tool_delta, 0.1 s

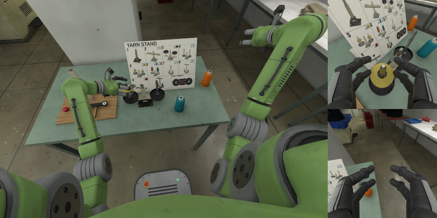R 394 312 571, 8 53 85, 100 0 -9, 34, tips 19 -24 146, 18 26 146, -18 25 147, -18 -25 147. L -193 509 467, 55 59 59, 74 -2 -68, 49, tips 19 32 146, 18 -33 146, -18 -34 147, -18 35 147. Base. Camera 662, 0 85 53, 100 0 0

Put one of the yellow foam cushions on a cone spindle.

R500500500500500500501t500500500i500500500m500500500 L477500516500500500501t500500500i500500500m500519496r500481496 B500500500
